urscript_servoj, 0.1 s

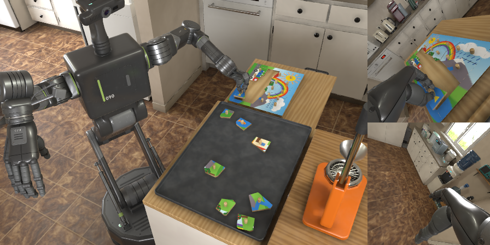R joints 124 46 -80 74 -106 104 -136, 529 -349 461, 0 0 -100, 92 -39 0, 96, tips 15 -12 123, 21 106 124, 4 106 125, -13 107 122, -28 104 102. L joints 112 131 -124 128 33 -94 106, 128 593 24, 1 0 -100, 23 -97 0, 4, tips 15 -35 125, 24 -53 126, 6 -55 126, -10 -42 58, -22 -41 53. Torso joints 298. Base. Camera 1195 -278 1102, -66 32 -68, 51 86 -8
servoj([2.1629, 0.8045, -1.3882, 1.2968, -1.8586, 1.8086, -2.3721]) # right
rq_move(0) # right
set_thumb([0.015, -0.012, 0.123]) # right
set_index([0.021, 0.106, 0.124]) # right
set_middle([0.004, 0.106, 0.125]) # right
set_ring([-0.013, 0.107, 0.122]) # right
set_little([-0.028, 0.104, 0.102]) # right
servoj([1.9610, 2.2813, -2.1648, 2.2397, 0.5692, -1.6484, 1.8559]) # left
rq_move(243) # left
set_thumb([0.015, -0.035, 0.125]) # left
set_index([0.024, -0.053, 0.126]) # left
set_middle([0.006, -0.055, 0.126]) # left
set_ring([-0.010, -0.042, 0.058]) # left
set_little([-0.022, -0.041, 0.053]) # left
set_torso([0.298])
set_base([0.000, 0.000, 0.0000])

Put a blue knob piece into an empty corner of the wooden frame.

servoj([1.9616, 2.2764, -2.1778, 2.2327, 0.5635, -1.6430, 1.8624]) # left
rq_move(255) # left
set_thumb([0.015, -0.041, 0.123]) # left
set_index([0.023, -0.050, 0.125]) # left
set_middle([0.006, -0.051, 0.124]) # left
set_ring([-0.010, -0.042, 0.059]) # left
set_little([-0.021, -0.041, 0.053]) # left
